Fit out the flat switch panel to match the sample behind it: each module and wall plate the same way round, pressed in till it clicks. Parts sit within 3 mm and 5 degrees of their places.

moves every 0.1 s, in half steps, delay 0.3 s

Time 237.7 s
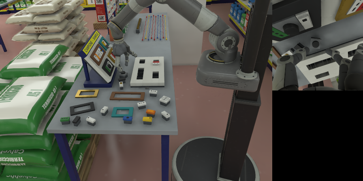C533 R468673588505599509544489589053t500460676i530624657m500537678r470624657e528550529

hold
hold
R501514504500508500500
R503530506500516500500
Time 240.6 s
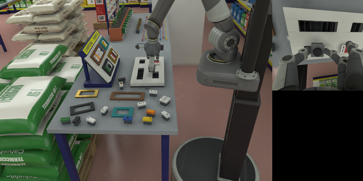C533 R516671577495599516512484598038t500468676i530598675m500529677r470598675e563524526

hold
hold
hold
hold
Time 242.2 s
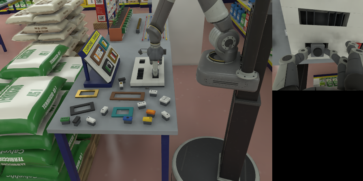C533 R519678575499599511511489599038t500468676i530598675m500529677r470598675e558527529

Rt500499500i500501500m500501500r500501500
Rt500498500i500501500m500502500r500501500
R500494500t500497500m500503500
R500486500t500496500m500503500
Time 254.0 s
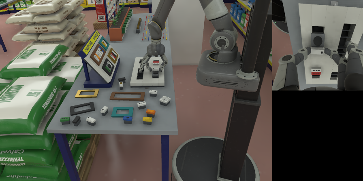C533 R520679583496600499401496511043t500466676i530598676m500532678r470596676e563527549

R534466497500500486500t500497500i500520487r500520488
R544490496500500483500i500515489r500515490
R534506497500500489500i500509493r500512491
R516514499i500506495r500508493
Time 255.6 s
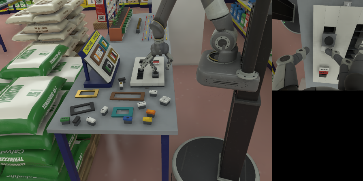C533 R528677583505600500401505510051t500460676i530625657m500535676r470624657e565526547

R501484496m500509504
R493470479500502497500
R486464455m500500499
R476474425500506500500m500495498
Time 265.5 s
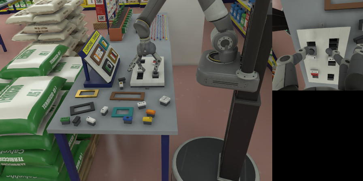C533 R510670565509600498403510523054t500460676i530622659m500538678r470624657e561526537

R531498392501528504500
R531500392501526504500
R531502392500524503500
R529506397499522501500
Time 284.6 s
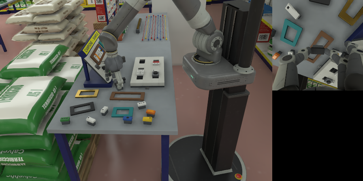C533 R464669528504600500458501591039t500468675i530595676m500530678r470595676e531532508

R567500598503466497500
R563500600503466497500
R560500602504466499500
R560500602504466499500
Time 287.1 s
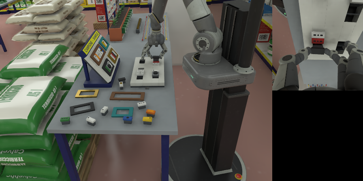C533 R524675622499599511401497510039t500468675i530595676m500530678r470595676e547528558

R500506500490500498500
R498506507483500493500
R497506505486500494500
hold
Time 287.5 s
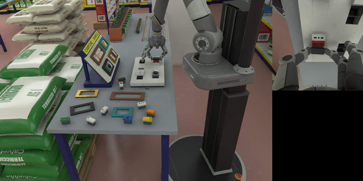C533 R524677620497599512401495510039t500468675i530595676m500530678r470595676e548528559

R501498499
hold
Rt500511497m500481495
R500504503496500498500t500504499m500493499
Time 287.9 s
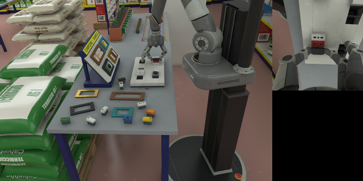C533 R524678621500600503401500511039t500468675i530595676m500530678r470595676e545531563

R498508504493500498500t500499500m500501500
Rt500498500m500502500
R500502500499500499500t500497500m500503499
R500496500t500496500m500504500
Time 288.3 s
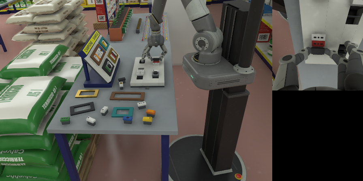C533 R524678621500600502401500510039t500468675i530595676m500531678r470595676e545531563

R500488500t500494500i500514493m500505500r500514493
R507470499499500499500i500520489m500503500r500520489
R517456498499500496500i500522486m500502500r500520488
R534468496500500494500i500516489r500516489
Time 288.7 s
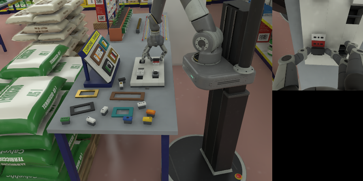C533 R524679622501600500401501510046t500465675i530595676m500534678r470595676e544532565

R547492495500500492500i500511491r500511491
R534508496499500493500i500507494r500507494
R514512498r500503497
R504518499i500505496r500503497
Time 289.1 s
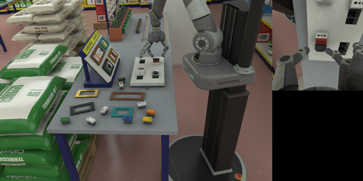C533 R528672621504600500401504510053t500461675i530617663m500537678r470617664e548528560

R500522500
R500522500
R500520500i500501499r500503497
R503520500
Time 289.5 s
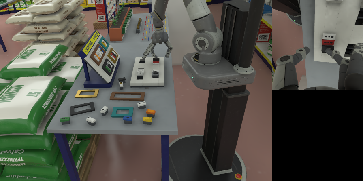C533 R533674621507600499401507510053t500461675i530621661m500537678r470620661e548529561

R503522500m500503502r500503497
Rr500503497
Rm500502503r500503497
Rm500503503
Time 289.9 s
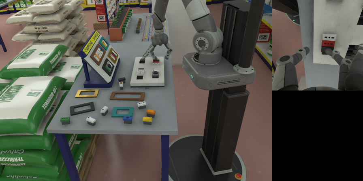C533 R532677621506600499401506510052t500461675i530625657m500536676r470619662e547530563

Rm500503504
R503510500
R503498500m500504504
R502486496r500506495
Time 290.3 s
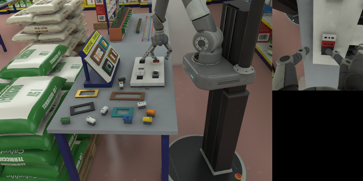C533 R532678621505600500401505510052t500461675i530625657m500536677r470616665e547530564

R493472477
R486464451500498497500m500499499
R476474422500496500500m500498498r500505496
R469488399499494501500m500498498r500505496
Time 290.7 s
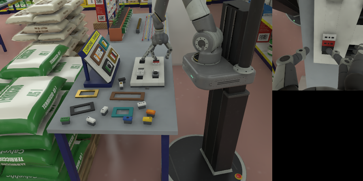C533 R532675620506600499401506510056t500461675i530625657m500540680r470616664e547530562

R465496392500492503500r500505496
R465500389500490503500r500504496
R465500389500490503500
R465500392500490503500
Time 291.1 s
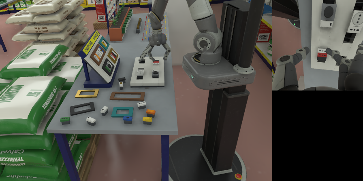C533 R526671601505600500400505507054t500461675i530625657m500538679r470621660e552524550

R466500391497490503500
R466500391498490504500
R465500392498490504500
R465500389498490504500
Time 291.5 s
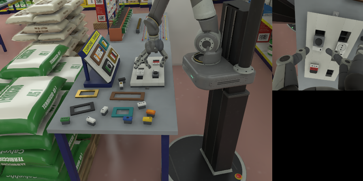C533 R518671576503600501400503499054t500461675i530625657m500538679r470624657e557520539

R465500389498490504500
R465500392497490503500
R465500392496490504500
R463500390497490505500
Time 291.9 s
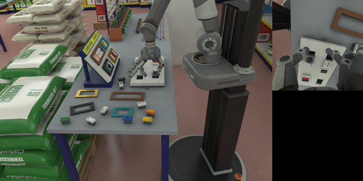C533 R511671551501600501400501491054t500461675i530625657m500538679r470624657e560519532

R463500390498490504500
R463500390497492503500
R465504395497494503500
R467512403497494503500
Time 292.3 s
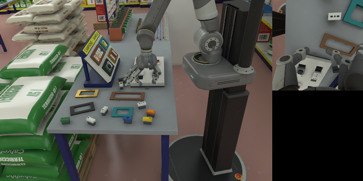C533 R503671527498600501401498483054t500461675i530625657m500538679r470624657e559519526

R477522432497494503500
R486530464
R495522486
hold
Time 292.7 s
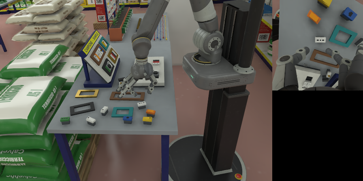C533 R495673505496600500402497479054t500461675i530625657m500538679r470624657e552521519

hold
R500498503
hold
hold
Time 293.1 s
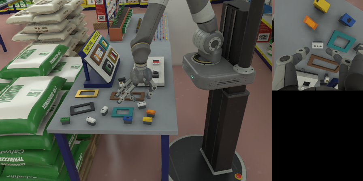C533 R495676501496600500403496478054t500461675i530625657m500538679r470624657e547523516

hold
R497516497500498500500
R496530493
R497536494500498500500
R499532499t500503501m500495500
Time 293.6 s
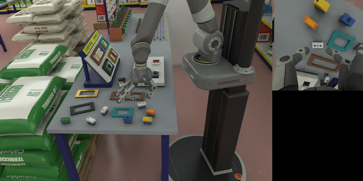C533 R495676502496600499403496478054t500461675i530625657m500538678r470624657e547523516

R500524500t500504501m500494500
R500514500
R500506500t500505500m500494500
R501502501t500506500m500494500
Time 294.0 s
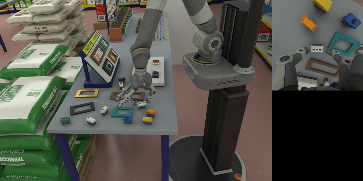C533 R494683501496600499403496476053t500461675i530625657m500537679r470624657e540526514

Rt500506500m500494500
Rt500503499m500494498
Rt500508497i500496504m500485495r500495505
Rt500514495i500493506m500477491r500493506
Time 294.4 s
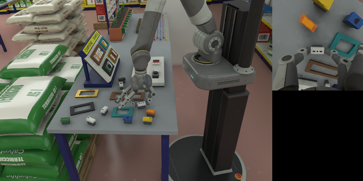C533 R494685501496600499403496476042t500466676i530625657m500531679r470624657e538527513

R500496500t500516495i500493506m500476492r500493506
R500468500t500516495i500492506m500476492r500492506
R501440507i500492506r500492506
R504430540501504501500i500492506r500492506
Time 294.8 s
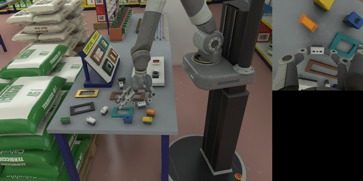C533 R494685501496600499403496476039t500467676i530622660m500529678r470621660e538527513

R505436574501506501500i500492505r500492505
R503460599503508500500i500492505r500492505
R504484612503508500500i500493504r500493504
R504496618503508500500i500493504r500492504
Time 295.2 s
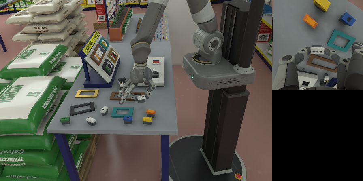C533 R494675504495600500403495478038t500467675i530612667m500529678r470612667e549522518

R506500621504510502500
R508500619504510502500i500495503r500494503
R506500618504510502500i500496502r500494503
R509502618504510502500
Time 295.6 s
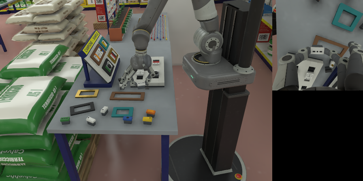C533 R495669529494600501402494483038t500467675i530604672m500529678r470603672e557519526

R515502618507510502500
R524500616507510502500
R531498615504510502500i500498500
R536500612504510502500
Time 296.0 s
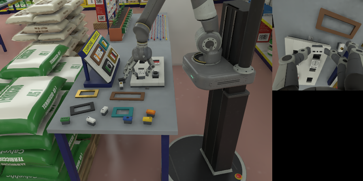C533 R497669555493600503401493491038t500467675i530598675m500529678r470596676e556520532

R544500611504510502500
R547500609506510500500i500499501
R548500607506510500500
R548500607504508502500
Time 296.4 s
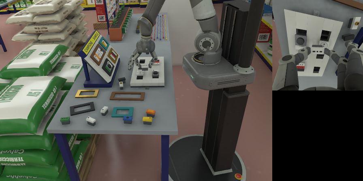C533 R504669581492599506400492498038t500467675i530596676m500529678r470595676e555521540

R548502607504508502500
R548506605504508502500
R543512596504506502500
R529524565503504500500
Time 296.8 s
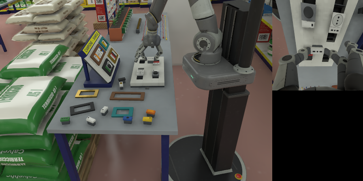C533 R514669606491599510401490505038t500467675i530595676m500529678r470595676e555522549

R515532535
R505522512e485512513
hold
R500498497503500500500
